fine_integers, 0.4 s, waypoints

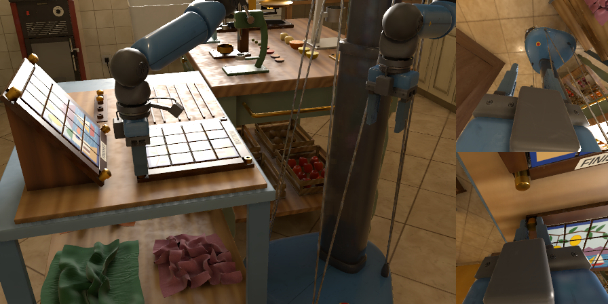R 631 -113 927, 1 0 -100, -52 -85 -1, 20. L 189 223 994, 0 0 -100, 0 -100 0, 56. Base. Camera 1085 626 1399, -62 -63 -46, -71 70 -1
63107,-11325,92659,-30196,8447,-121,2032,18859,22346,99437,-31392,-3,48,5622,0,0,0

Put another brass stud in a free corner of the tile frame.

63010,-11354,93076,-30285,8473,-59,28,19028,22305,99473,-31388,-4,74,5622,11,9,-1
